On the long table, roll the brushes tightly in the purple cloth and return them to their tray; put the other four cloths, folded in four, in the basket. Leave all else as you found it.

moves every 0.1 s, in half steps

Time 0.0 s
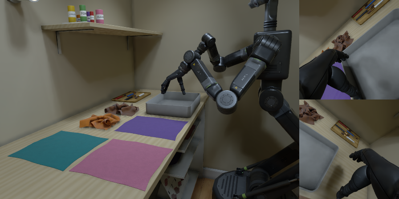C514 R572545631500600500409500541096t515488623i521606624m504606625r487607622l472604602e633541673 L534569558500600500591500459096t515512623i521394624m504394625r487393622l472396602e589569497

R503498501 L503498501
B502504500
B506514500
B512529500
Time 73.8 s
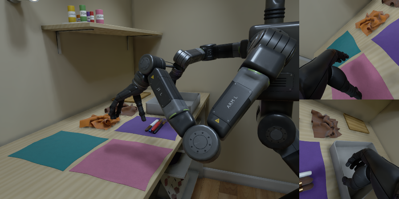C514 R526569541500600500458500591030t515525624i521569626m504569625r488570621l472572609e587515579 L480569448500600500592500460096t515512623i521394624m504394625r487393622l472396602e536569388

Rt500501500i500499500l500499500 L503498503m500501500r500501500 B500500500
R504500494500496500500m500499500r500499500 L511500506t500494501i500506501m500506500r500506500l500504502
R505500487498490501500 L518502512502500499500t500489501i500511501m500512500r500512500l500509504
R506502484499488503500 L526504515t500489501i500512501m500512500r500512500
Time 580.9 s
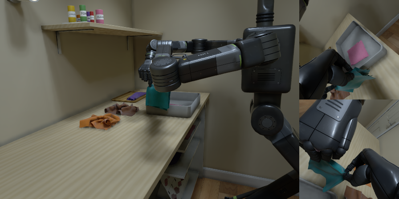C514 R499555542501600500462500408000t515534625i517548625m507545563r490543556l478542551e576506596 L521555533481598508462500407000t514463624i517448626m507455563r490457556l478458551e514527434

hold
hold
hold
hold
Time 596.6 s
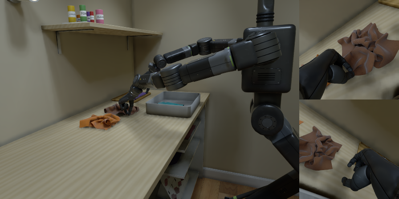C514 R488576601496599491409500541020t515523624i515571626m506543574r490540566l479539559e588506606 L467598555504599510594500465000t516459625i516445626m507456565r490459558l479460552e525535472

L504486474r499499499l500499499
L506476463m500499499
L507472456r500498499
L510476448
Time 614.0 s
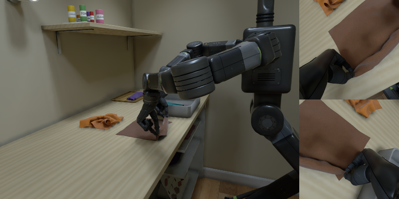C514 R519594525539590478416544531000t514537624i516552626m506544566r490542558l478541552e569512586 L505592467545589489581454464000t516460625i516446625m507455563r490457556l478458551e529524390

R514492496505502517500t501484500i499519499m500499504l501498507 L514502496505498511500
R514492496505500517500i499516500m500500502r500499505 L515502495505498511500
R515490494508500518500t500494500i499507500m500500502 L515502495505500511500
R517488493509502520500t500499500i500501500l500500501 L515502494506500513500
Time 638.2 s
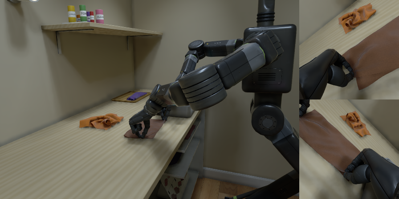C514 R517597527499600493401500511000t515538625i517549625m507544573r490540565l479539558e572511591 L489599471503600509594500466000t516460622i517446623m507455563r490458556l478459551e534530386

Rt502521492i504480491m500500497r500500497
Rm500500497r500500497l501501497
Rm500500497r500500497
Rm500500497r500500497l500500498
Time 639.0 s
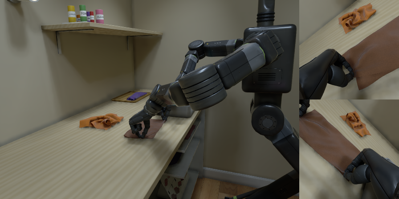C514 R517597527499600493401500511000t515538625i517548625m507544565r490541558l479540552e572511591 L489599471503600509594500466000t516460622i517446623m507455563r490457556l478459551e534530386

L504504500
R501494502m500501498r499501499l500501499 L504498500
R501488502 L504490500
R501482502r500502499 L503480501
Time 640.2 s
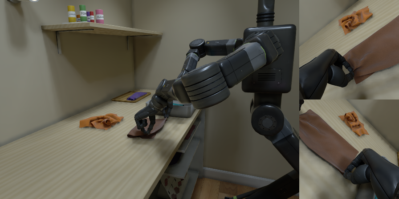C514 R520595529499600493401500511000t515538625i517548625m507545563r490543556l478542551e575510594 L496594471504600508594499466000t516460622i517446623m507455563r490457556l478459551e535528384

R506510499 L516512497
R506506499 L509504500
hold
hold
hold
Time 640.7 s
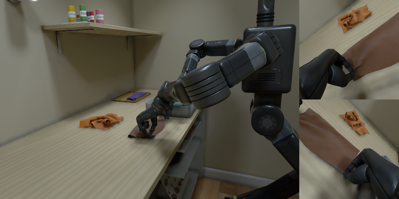C514 R520596529499600493401500511000t515538625i517548625m507545563r490543556l478542551e574510593 L497596471504600508594499466000t516460622i517446623m507455563r490457556l478459551e535528383

R504498500i504483492 L499498503t501490497
R509500500t501511496i501493497m500499503r500499502l500499501 L497500503t500497499i500503499m500500502r500501502l500501501
R511500500t500493499i499512501m500498507r500499503l500499503 L493498505t500512502i499489502m500502506r501504504l501501503
R513498501t500481500i499520501m500499507r500498508l501498507 L493496503t499522502i498479502m500503508r500502508l501502507
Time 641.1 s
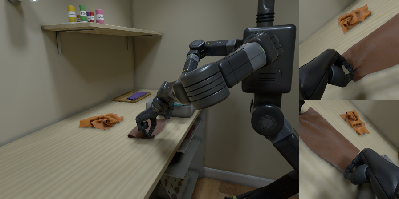C514 R521597529499600493401500511000t515537625i517550625m507544566r490542558l478541552e575511594 L496596471504600508594499466000t516462623i517444624m507455565r490459558l478459552e535528384

R513492499t500478500i498528500m500500506r500499505 L493492503t499521502i498479502m499501508r500501507l501501504
R511488500t500485500i499519500m499500505 L494490502
R506486499r500500502l500500502 L497488503i500496500m500499504r500500502l500500502
R503486501l500500502 L499486503
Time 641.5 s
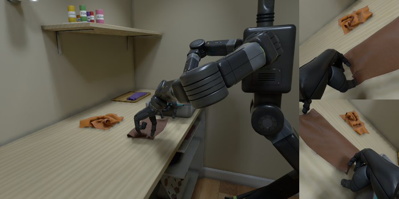C514 R523595529499600493401500511027t515518625i515576625m506543573r490541563l479539558e575510594 L495595472504600508594499466027t515482625i515424625m506457573r490460565l479461557e534528384

R500486500m500500501r500500502 L501486502m500500501r500500501
R500486500r500500502 L501486502l500500502
R503486501 L503488501l500500501
R501486502500498500500t500501500 L503488501500502500500
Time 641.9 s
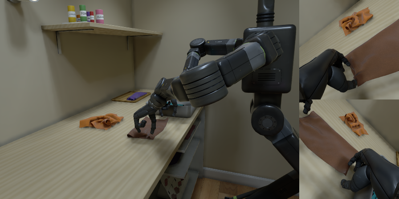C514 R522593529499600493401500511028t515517624i515577625m506543574r491541566l479539560e575508595 L494593472504600508594499466028t515483625i515424625m506457574r490460566l478461559e534527384

R493480503500492500500 L503484501496510502500
R481472506500486500500 L502480506495516504500
R476470506503482501500e503466501 L503480507495520504500
R476474506503480501500e501466497 L503480507495522504500
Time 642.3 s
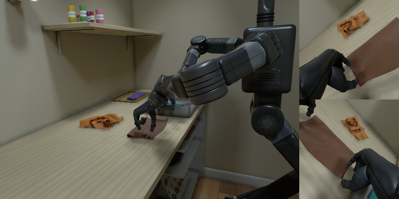C514 R519588529500600494400500503028t515517624i515577625m506543574r491541566l479539560e576504595 L494589473503600505590500457028t515483625i515424625m506457574r490460566l478461560e534526384

R477482503503478501500e498470494 L505482507495524504500
R477486503500478500500e498480494 L505484507495526504500
R477490501500478500500e498482494 L508488508495526504500
R474486500501476502500 L507486510497528503500
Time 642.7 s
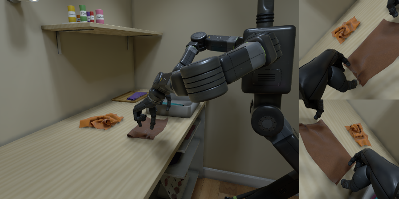C514 R514585530501600495401500487027t515517624i515577625m506543574r491541566l479539560e576499594 L495587474500600502581501442028t515483625i515424625m506457574r490460566l478461560e534524383

R476490500503474501500 L507488510497530503500
R475494498502472499500 L507490510498530505500
R471492499500472500500e493486488 L507490510498532505500
R471492499501472502500e491498489 L509490511498534505500
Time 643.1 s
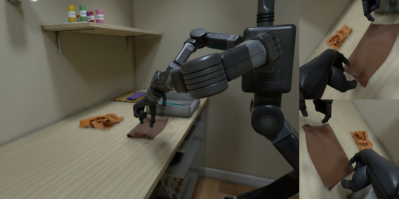C514 R509584529502600497404501471027t515517624i515577625m506543574r491541566l479539560e574494591 L495585475498600500569502428028t515483625i515424625m506457574r490460566l478461560e534522383

R471492499501470502500e492504491 L510490513496536506500
R469492498501468502500e492506491 L510490513496534506500
R466490497501468502500e488512488 L508488514498536505500
R468494496501468502500e487528490 L512494512497536503500
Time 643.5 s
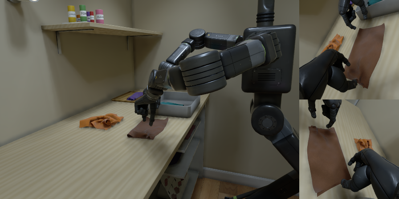C514 R501583529502600498414500449027t515517624i515577625m506543574r491541566l479539560e572496589 L497584478494600499546502411028t515483625i515424625m506457574r490460566l478461560e533520383

R469492494501468502500 L511492515498536505500
R473494492501468502500 L512494517498536505500
R475498487503468501500 L512494519498536505500
R477498482503470501500 L513494520498534505500
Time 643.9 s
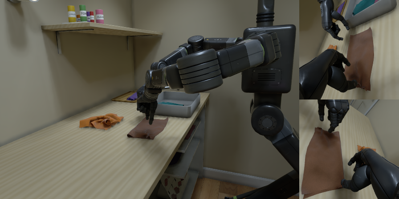C514 R496582527502600498425500434027t515517624i515577625m506543574r491541566l479539560e570506588 L498583480490600499526502403028t515483625i515424625m506457574r490460566l478461560e531519385

R480502474501470502500 L514496522498532505500
R481504471501472502500 L514498522498532505500
R482506464501474502500 L516502528498530505500e482498523
R483506461501474502500 L519504533499530507500
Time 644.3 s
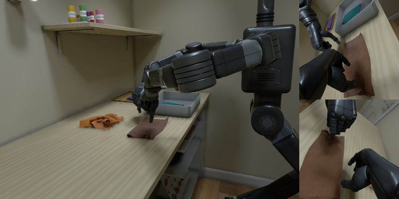C514 R490583521501600500442500418027t515517624i515577625m506543574r491541566l479539560e566514581 L501583486486599501500501400028t515483625i515424625m506457574r490460566l478461560e528520389

R488508462501476502500 L521506539501528506500
R489506465501478502500 L522508541500526504500
R488506466501478502500 L522508541500524504500
R488506468500478500500 L521508539501522506500
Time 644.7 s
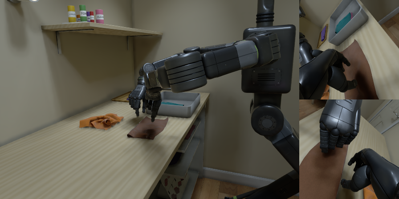C514 R487585513501600500456500410027t515517624i515577625m506543574r491541566l479539560e562519572 L504585494483598503481500402028t515483625i515424625m506457574r490460566l478461560e524521395

R488506468500480500500 L520508537502522506500
R490504472501482502500 L520508535502520504500
R494502481 L515504524501514502500
hold
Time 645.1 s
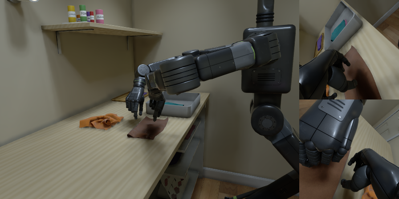C514 R485586508500600501468501405027t515517624i515577625m506543574r491541566l479539560e559523562 L507586500481598507469500405028t515483625i515424625m506457574r490460566l478461560e522524401

R503498501500500500500
hold
hold
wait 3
R505496502
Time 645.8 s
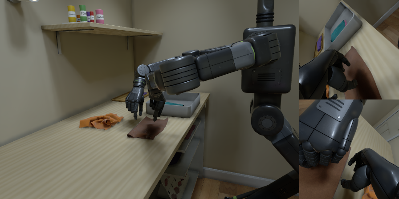C514 R485587507500600501468501405027t515517624i515577625m506543574r491541566l479539560e559523562 L508586500481598507468500405028t515483625i515424625m506457574r490460566l478461560e522524401

hold
hold
hold
R506520493500496500500 L501518502501496502500
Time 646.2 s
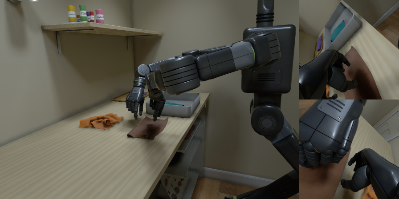C514 R485586507500600501468501405027t515517624i515577625m506543574r491541566l479539560e559523562 L508586500481598507468500405028t515483625i515424625m506457574r490460566l478461560e522524401

R510540489500492500500 L501538502501492502500
R510546489 L503546501
R506536498 L501538502
R503528501 L503530501
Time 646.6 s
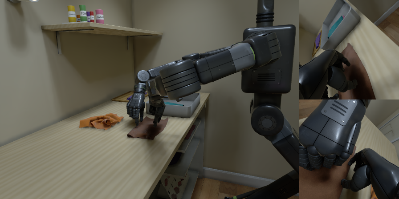C514 R486595506500600501471501404027t515517624i515577625m506543574r491541566l479539560e559528559 L507595500480598507471501404028t515483625i515424625m506457574r490460566l478461560e522527402

R503524501 L503522501e499504507
R503516501 L503516501
R503512501 L501512502
R503508501
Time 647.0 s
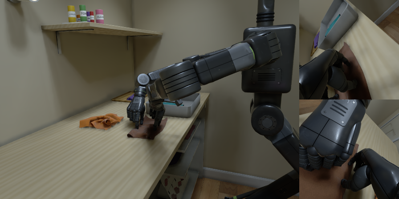C514 R486598506500600500471501404027t515517624i515577625m506543574r491541566l479539560e559530557 L507598501480598507471501404028t514483625i515424625m506457574r490460566l478461560e522528403

Ri500499500 L502506499
L502506499497500499500t501499500
hold
hold
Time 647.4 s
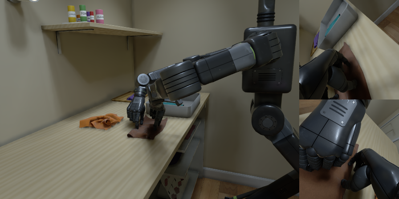C514 R486598505500600501471501404028t515517624i515576625m506543574r491541566l479539560e559530556 L508598501480598506471501404028t514483625i515424625m506457574r490460566l478461560e522528403

Rt500505500i500495500 Lt501494500i500504500
hold
Li500505500
Rt500505500i500495500 Lt501495500i500505500
Ri500495500 Lt501495500
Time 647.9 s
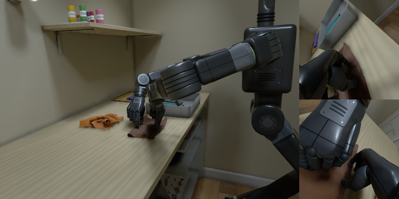C514 R486598505500600501471501404024t515519625i515573625m506543574r491541566l479539560e559530556 L508598501480598506471500404023t514479625i514426625m506457574r490460566l478461560e522528403

Rt500505500i500495500 Lt501495500i501505500
R503508503t500505500i500495500 Lt501494500i501506500
Rt500506500i500494500 Lt501494500
Rt500506500i500494500 Lt501494500i501506500
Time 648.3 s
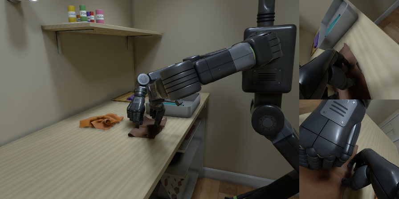C514 R486598505500600501471501404019t515521625i515569626m506543574r491541566l479539560e559530556 L508598501480598507471501404017t514474625i515429626m506457574r490460566l478461560e522528403

Rt500506500i500494500 Lt500494500i500506500
Rt501507500i501493500 Lt500494500i500507500
Rt501507499i501493499 Lt501494499i501507499
Rt501508499i501492499 Lt501493499i501508499
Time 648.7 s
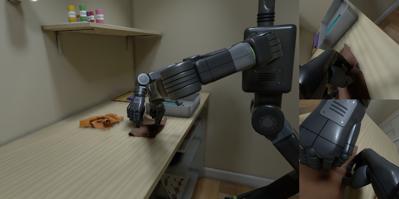C514 R486598506500600501471501404013t515525625i515563626m506543574r491541566l479539560e559530556 L508598501480598507471501404009t514469625i515433626m506457574r490460566l478461560e522528403

Ri500494500 Li501507500
Rt500501500i500495500
Ri501495500 Lt500497500i501507500
Ri501494500 Lt500497500i501509499
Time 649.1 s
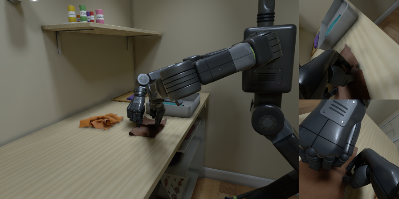C514 R486598505500600501471501404006t515528625i516556626m506543574r491541566l479539560e559530556 L508598501480598507471501404001t515463624i515438627m506457574r490460566l478461560e522528403

Ri501494499 Lt500497500i501504499
Ri501493498 Lt500496500
Rt501508499i501493498 Lt500496500
Rt502520495i503484493m500500497r500500497l500500498 Lt500495500
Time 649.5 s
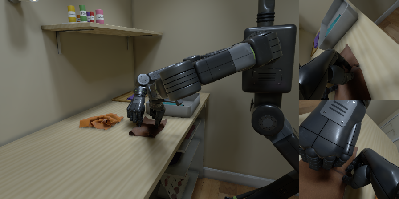C514 R486598505500600501471501404002t515528625i517548624m506543574r491541566l479539560e559530556 L508598501480598507471501404000t515460625i516441626m506457574r490460566l478461560e522528403

Rt503530489i505476487 Lt500494500
Rt503532488i505474485m500500497l501500497 L501508497
Rm500500497r499500497 Li500503499
Rt503531488m500500497l501501497 Lt502487495i502514496m500500499r500500499l501500499
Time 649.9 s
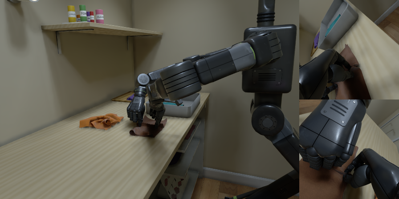C514 R486598506500600501471501404000t515531624i518546624m506543571r491541563l479539557e559530556 L507598501480598507471501404000t514459626i516440626m506457574r490460566l478461560e522528403

Rt503532488i505474485m500500497r500500497 Lt503475490i505525490m500500497r500500497l501500497
Rm500500497r500500497l500500498 Lt504468485i506532485
Rt503532487m500500497l500500498 Lm500500497r500500497l501500497
Rm500500497r500501497l500500498 Lm500500497r500500497
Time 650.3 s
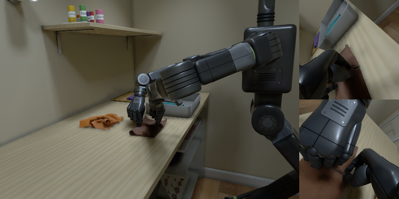C514 R486598506500600501471501404000t515532625i518547624m506543567r490541559l479540554e559530556 L507598501480598507471501404000t514457625i516442626m506456572r490460563l479461557e522528403

Rm500500497l500501498 Lm500500497l500500498
Rm500501498l500501498 Lm500500497r500500497l500500498
Rr500501499 Lm500500497l500500498
Rm500501499l500501499 Lm500500497r500499497l500499498
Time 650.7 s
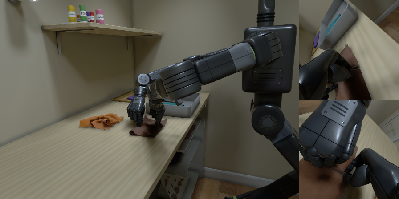C514 R486598506500600501471501404000t515532625i518547624m506544563r490542557l478541551e559530556 L507598501480598507472501404000t514457625i516442626m506456567r490460559l479461553e522528403

Rr499501499 Lm500500497l500499498
Rr499501499 Lm500500497r500499498
R503506501 L504506498r500499498l500499499
R503494501 L502494499m500499498l500499499
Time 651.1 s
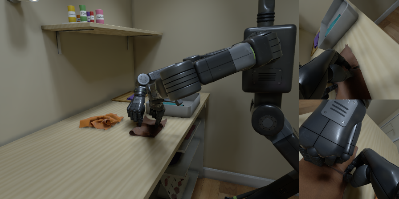C514 R486598506500600501471501404000t515532625i518547624m506545563r490543556l478542551e559530556 L507598501480598507472501404000t514457625i516442626m506456564r490459557l478459552e522528403

R501482502 L502482499r499499499
R502468504 L503468501r499498499
R504460505 L504460500
R503454503e498472516 L505456502
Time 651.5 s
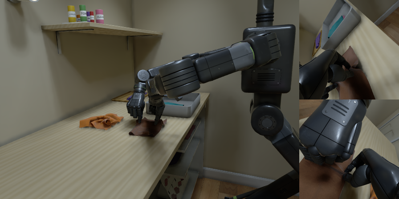C514 R486593506500600501471501404000t515533625i518547624m506545563r490543556l478542551e559527559 L507593501480598506472500404000t514457625i516442626m506455563r490457556l478459551e522526402

R503452503e497470512 L503454503
R500452504e498470510 L502452504
R500450504e500472509 L501448502500502500500
R500446504498502501500e498470512 L501446502
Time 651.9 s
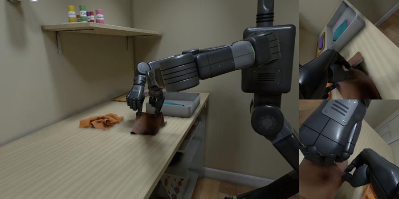C514 R486582506500600501471501404000t515533625i518547624m506545563r490543556l478542551e559521562 L507582501480598506471500404000t514457625i516442626m506455563r490457556l478459551e521522401

R501444506498504501500 L501444502500504500500
R500444509500504500500 L502446504500504500500
R500444509500504500500 L500446504500506500500
R501446508500504500500 L502446506
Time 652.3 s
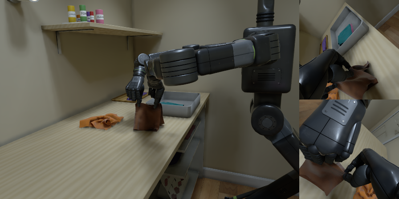C514 R485571508500600500468500405000t515533625i518547624m506545563r490543556l478542551e559515565 L506571501480598507468500405000t514457625i516442626m506455563r490457556l478459551e521518401

R503448512500506500500 L505448507500504500500
R507452512 L508452509500504500500
R508454514500504500500 L508456509500504500500
R508458514500504500500e505472515 L508458509500504500500e495478509
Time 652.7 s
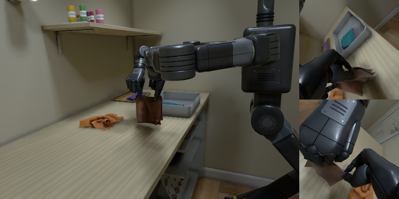C514 R486562510500600500465500406000t515533625i518547624m506545563r490543556l478542551e560510569 L507562503480598508466501406000t514457625i516442626m506455563r490457556l478459551e520515402

R507460512500504500500e506472513 L508460509500504500500
R509466511 L508464508498504501500
R509468511500502500500 L509468507498504501500
R506478508 L507478506
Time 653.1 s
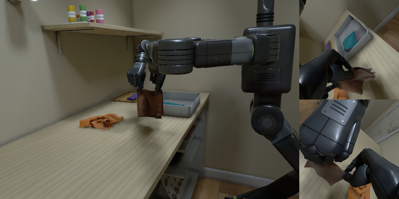C514 R487556512500600500463500407000t515533625i518547624m506545563r490543556l478542551e561505572 L508556504480598508463500407000t514457625i516442626m506455563r490457556l478459551e519511403

hold
hold
hold
hold
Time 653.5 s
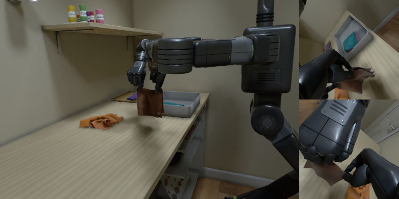C514 R487555512500600500463501407000t515533625i518547624m506545563r490543556l478542551e562504573 L508555505480598508463500407000t514457625i516442626m506455563r490457556l478459551e519510404

hold
hold
hold
hold
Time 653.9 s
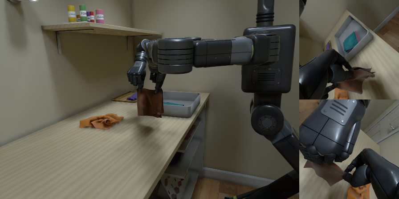C514 R488555512500600500463501407000t515533625i518547624m506545563r490543556l478542551e562504573 L508555505480598508463500407000t514457625i516442626m506455563r490457556l478459551e519510404

hold
hold
hold
hold
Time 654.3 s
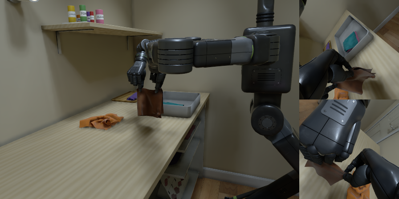C514 R487555512500600500463501407000t515533625i518547624m506545563r490543556l478542551e562504573 L508555505480598508463500407000t514457625i516442626m506455563r490457556l478459551e519510404

hold
hold
hold
hold
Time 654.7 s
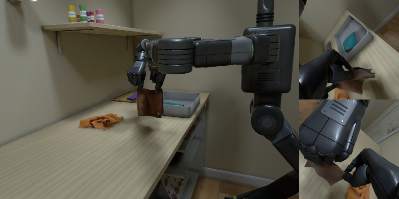C514 R487555512500600500463501407000t515533625i518547624m506545563r490543556l478542551e562504573 L508555505480598508463500407000t514457625i516442626m506455563r490457556l478459551e519510404

hold
R508500514 L510500513
R516502526 L516502528
R520502537 L522502536
R520502537 L522502536
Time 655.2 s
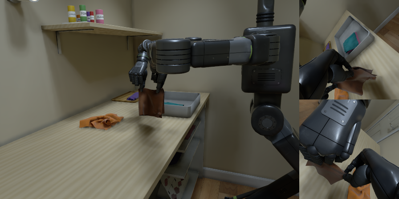C514 R490556516500600501463501407000t515533625i518547624m506545563r490543556l478542551e564505577 L510556509481598508463500407000t514457625i516442626m506455563r490457556l478459551e517511407

R520502537499500498500 L522502536
R521502534e520498531 L522502536
R522502536e517494530 L523502538
R522502541 L524502540
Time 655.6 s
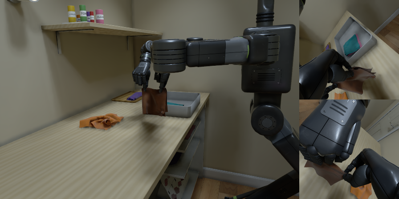C514 R493557523501600500463501407000t515533625i518547624m506545563r490543556l478542551e567504583 L514557516481598507463500407000t514457625i516442626m506455563r490457556l478459551e515511414

R523504542499500498500 L525504542
R524504544 L525506543
R524506546 L524508544e491498545
R523508547 L524510546e491498545
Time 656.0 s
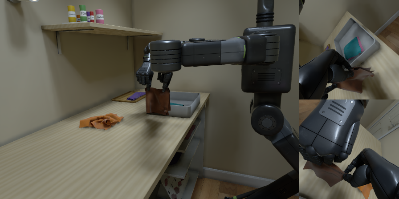C514 R498558532502600500463501407000t515533625i518547624m506545563r490543556l478542551e572505590 L518558525481598507463500407000t514457625i516442626m506455563r490457556l478459551e513511422

R523512547 L523510547e493502549
R523514549 L523514549e494506553
R522512551 L524512551
R523514553 L525514552
